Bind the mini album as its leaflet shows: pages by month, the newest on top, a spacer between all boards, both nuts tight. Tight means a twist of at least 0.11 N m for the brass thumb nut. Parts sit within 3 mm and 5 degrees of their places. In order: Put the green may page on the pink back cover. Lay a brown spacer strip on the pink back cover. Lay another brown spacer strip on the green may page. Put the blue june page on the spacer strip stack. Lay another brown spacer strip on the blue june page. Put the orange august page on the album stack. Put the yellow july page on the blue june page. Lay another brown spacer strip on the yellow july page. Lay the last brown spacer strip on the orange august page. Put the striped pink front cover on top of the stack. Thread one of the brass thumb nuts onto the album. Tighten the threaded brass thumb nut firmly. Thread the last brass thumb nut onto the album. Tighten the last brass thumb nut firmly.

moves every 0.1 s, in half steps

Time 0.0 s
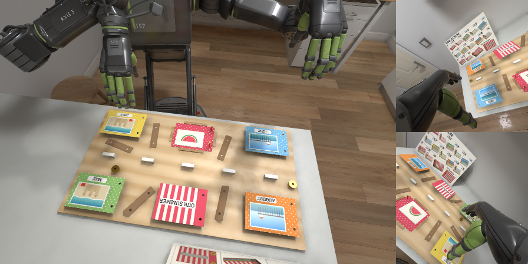C557 R454601349500600500504500400096t515488623i521606624m504606625r487607622l472604602e383584367 L561577352500600500496500600096t515512623i521394624m504394625r487393622l472396602e584589415

R498498502 L498498502
B501503498
B502512494
B505524489
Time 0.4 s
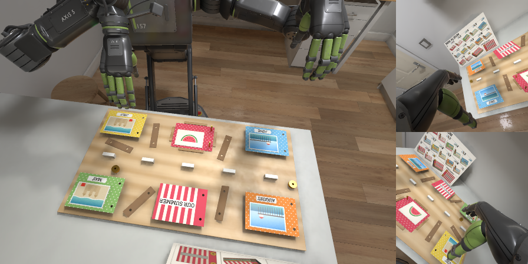C557 R455601349500600500503500400096t515488623i521606624m504606625r487607622l472604602e385584367 L562577351500600500497500600096t515512623i521394624m504394625r487393622l472396602e586589414

L506500501 B508534483
B510543479
B511550476
B512553474
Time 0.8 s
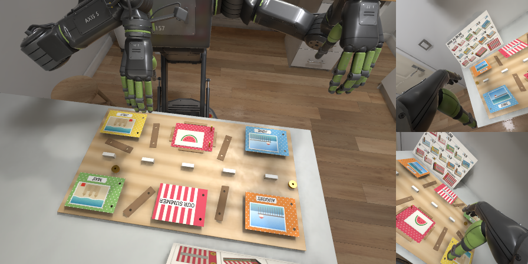C557 R469601345500600500496500400096t515488623i521606624m504606625r487607622l472604602e398584368 L576577340500600500504500600096t515512623i521394624m504394625r487393622l472396602e601589402

B512553474
B512552474
B511548476
B509542479
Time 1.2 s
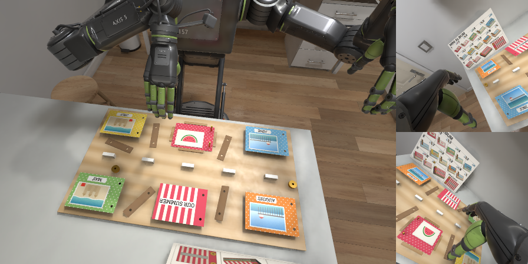C557 R483602340499600500489500401096t515488623i521606624m504606625r487607622l472604602e414584369 L590577326500600500512500599096t515512623i521394624m504394625r487393622l472396602e619589386

B507533484
B505522489
B502510495
hold
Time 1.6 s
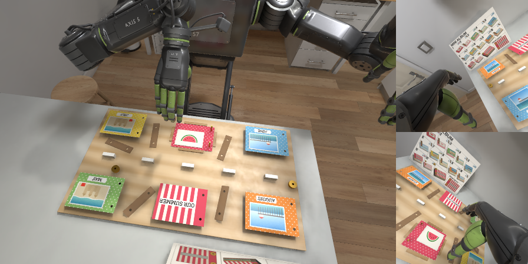C557 R488602338499600500486500401096t515488623i521606624m504606625r487607622l472604602e421585369 L594577321500600501515500599096t515512623i521394624m504394625r487393622l472396602e627589378

hold
hold
hold
hold
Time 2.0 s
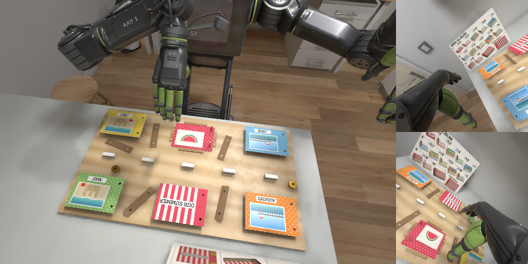C557 R487602339500600500486500401096t515488623i521606624m504606625r487607622l472604602e421584368 L594577322500600500514500599096t515512623i521394624m504394625r487393622l472396602e627589379

hold
hold
hold
hold
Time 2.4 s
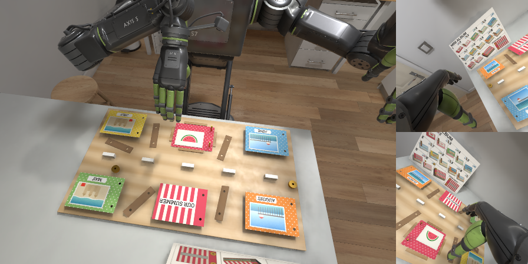C557 R487601339500600500486500401096t515488623i521606624m504606625r487607622l472604602e421584368 L594577322500600500514500599096t515512623i521394624m504394625r487393622l472396602e627589379

hold
Lt509495502i500496498m500499500
Lt540471500i501488494m500489498r500496499l500499499
Lt558440485i504472483m500473493r498485494l497496497
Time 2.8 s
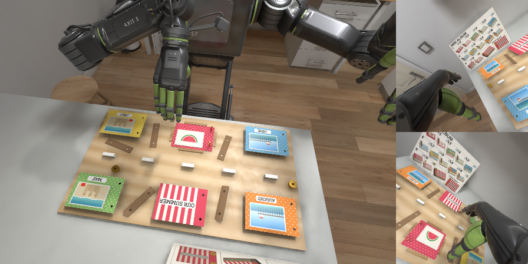C557 R487601338500600500486500401096t515488623i521606624m504606625r487607622l472604602e421584368 L594577322500600500514500599094t541497625i521390622m504387624r487391621l472396602e627589379

Lt548416465i505465474m500465486r497477489l493488491
Lt506413453i505471476m500470483r496474484l489482485
Lt482440465i502486487m500484489l491484485
Lt483473484m501491492l494490488
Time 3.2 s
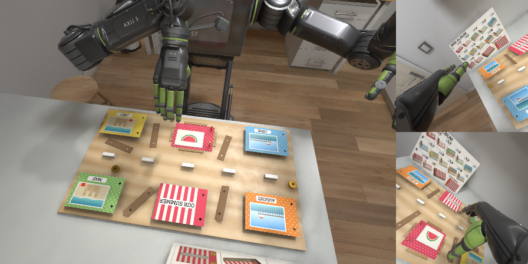C557 R487601338500600500486500401096t515488623i521606624m504606625r487607622l472604602e421584368 L594577322500600500514500599032t564402577i526357598m504352608r483363605l461379588e627589379

Lt491494498i498506506m500499499l498497496
Lt496508507i492530523m499529516r500513509l499501500
Lt490522512i491562529m500581512r502556516l503529517
Lt480536510i493580519m502596479r506590489l512568508
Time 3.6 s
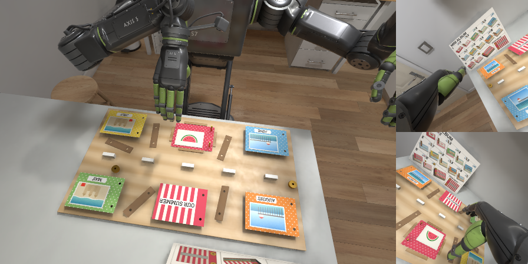C557 R487601338500600500486500401096t515488623i521606624m504606625r487607622l472604602e421584368 L594577322500600500514500599000t553413587i517401626m504409625r484399620l462395600e627589379

Lt469544499i498564504m503570451r506578456l516577477
Lt472536493i501536496r507540452l511551458
Lt483521494i501512497r502508473l507516465
Lt492509498i501506498m500501495r500502493l503501486
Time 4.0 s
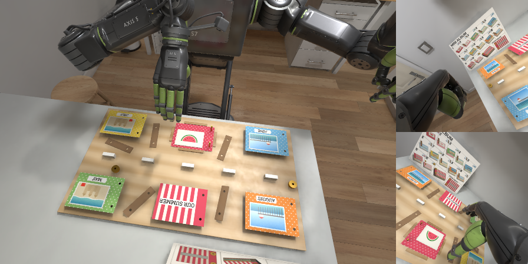C557 R487601338500600500486500401096t515488623i521606624m504606625r487607622l472604602e421584368 L594577322500600500514500599000t524453582i517450625m506456576r490460571l477462563e627589379

Lt497503498r500500494l501500495
Rt500498500i500503499m500501500 Lt498502498i500502500
Rt500491496i500510495m500506497r500503499l500501499 Li500499501
Rt500484491i500516491m500511493r500509495l499506496
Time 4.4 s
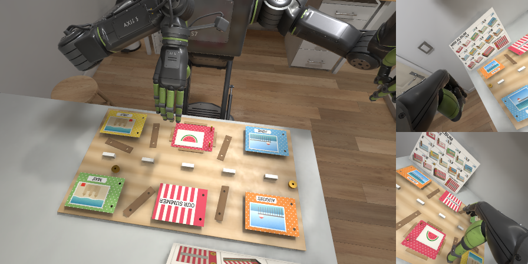C557 R487601338500600500486500401096t515483621i521610622m504610624r487608621l472604602e421584368 L594577322500600500514500599000t521456580i517452624m506456575r490460566l478462560e627589379

Rt503480486i500522485m500519487r500518488l498513490
Rt502484487i500517486m500518486r500519486l498516486
Rt500491492i500511490l498515485
Rt496497496i500504494m500506495r500508493
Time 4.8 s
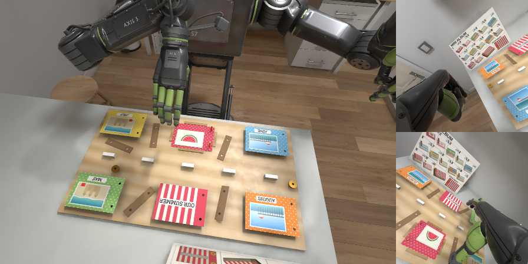C557 R487601338500600500486500401096t516464607i521629609m504629609r487628607l470620589e421584368 L594577322500600500515500599000t521456580i517452625m506456575r490460566l478462560e627589379

Rt498499499i500502497l499506493
Rt500502501i500496502m500498502r500497502l501499501
R490502497t501509508i500485511m500488510r500488510l502490510e488494505 L490504503500504500500e502500504
R479510488t500511509i500487510m500488510l502493507e473486513 L478514502500508500500e509498513
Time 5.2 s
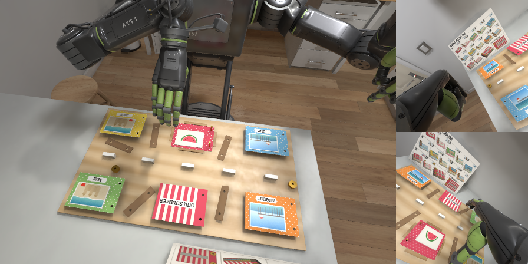C557 R486602338500600500486500401096t515469611i521621614m504624615r487623611l471616593e420584369 L592578322500600500517500599000t521456580i517452625m506456575r490460566l478462560e627589380

R466516479t500510508i500490508m500489509r500490508l501495505e460480520 L464524504500512500500e516496522
R459518474t500507505i500496503m500494504l500498502e455474527 L456530505500516500500e517494524
R453522469t500500501i500498501m500499500e453478531 L450536505500520500500e514496523
R444528464500502500500t500493495m500499500e455496531 L442544504500522500500e505506510
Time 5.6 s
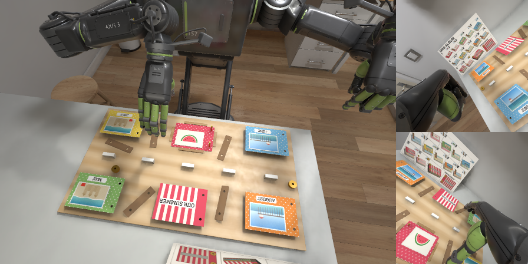C557 R477607331499600500486500401096t515476617i521615619m504616620r487616617l472613596e410579375 L583586322501600501530499596000t521456580i517452625m506456575r490460566l478462560e630588384

R437532456t500499499 L434550503500526502500
R431534451t500503501 L426554502498530502500
R426538449500502498500t500504502 L422560504498530500500
R424540450t500504501 L420562504500532500500
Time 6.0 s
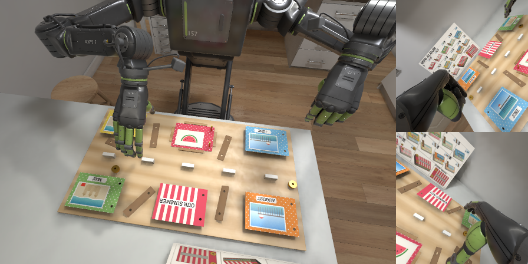C557 R461616320500600501485501401096t515477617i521615619m504615620r487616617l472613596e402584381 L566599322500600500550500587000t521456580i517452625m506456575r490460566l478462560e629594382

R424540448t500503501i500498501m500498501 L422560504500532500500
R424540448500502500500t500500501i501500500m500499500 L422560504500532500500e469544473
R424538448t500499500i500501500m500501500 L420562504500532502500
R426538447t500499500i500501500m500501500 L420562504500530502500
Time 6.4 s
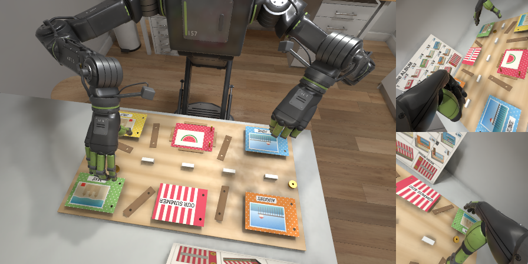C557 R445625307500600502484502401096t515478618i521615619m504615620r487616617l472613596e397589386 L549613323500600501570499572000t521456580i517452625m506456575r490460566l478462560e622602376

R429538451t500501500 L422560504498530500500
R433534453498502500500 L422562504498532500500
R441532458 L426560504500530500500
R450532465 L430556503500528500500
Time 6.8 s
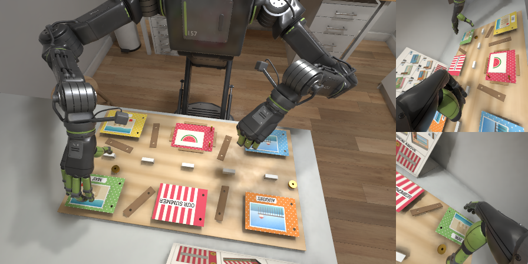C557 R430633297500600502483502401096t515479618i521615619m504615620r487616617l472613596e396592387 L532627323501600500585499553000t521456580i517452625m506456575r490460566l478462560e613611371

R461534474500502500500 L440552504500524502500
R472534481 L450550505500522502500
R485532490 L464546504498518500500
R494528497 L476542502498512500500
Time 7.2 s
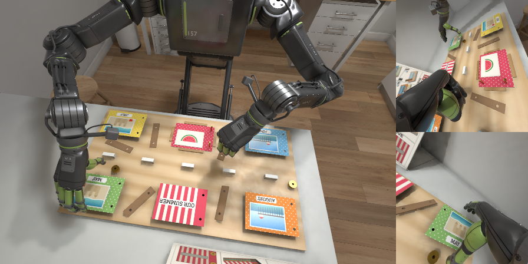C557 R425641293500600502482502402096t515479618i521615619m504615620r487616617l472613596e398595387 L521638324501600500592499539000t521456580i517452625m506456575r490460566l478462560e605617368

R498516500 L486538501500508500500
L494530501
R502498502 L498518502
hold
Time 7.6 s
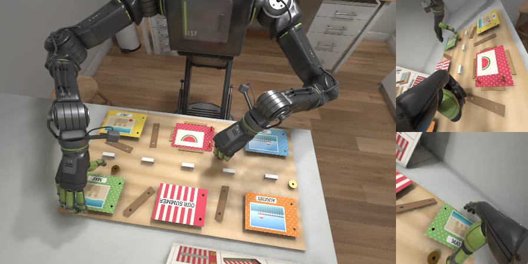C557 R424643293500600502482502402096t515479618i521615619m504615620r487616617l472613596e398597387 L520644324500600500593499537000t521456580i517452625m506456575r490460566l478462560e604620369

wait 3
L502496502
R502494502
L502496502
hold
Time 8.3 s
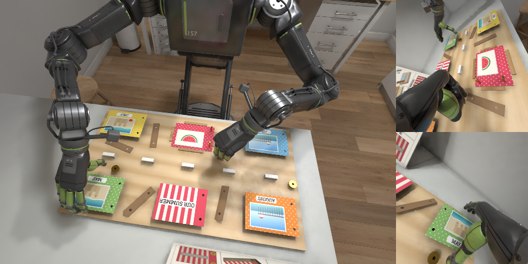C557 R425642293500600502482502402096t515479618i521615619m504615620r487616617l472613596e398596387 L520644324500600500593499537000t521456580i517452625m506456575r490460566l478462560e604620369

hold
R498506500 L502512504
R496514498 L504524504498500502500
R496522498 L504528504
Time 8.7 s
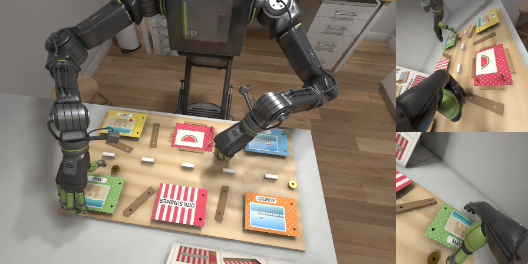C557 R424644293500600502482502402096t515479618i521615619m504615620r487616617l472613596e398597387 L520647324500600500593500537000t521456580i517452625m506456575r490460566l478462560e605621370

R498526500 L502524502
R500526502 L500518502
R500522504 L500512502
R500516502
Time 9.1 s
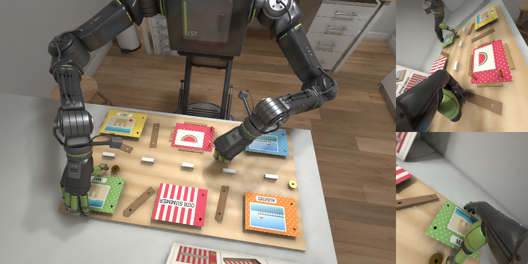C557 R424650293500600502482502402096t515479618i521615619m504615620r487616617l472613596e399600387 L521651324499600500593501537000t521456580i517452625m506456575r490460566l478462560e605623372

R500512502
hold
R500502502
R500498502
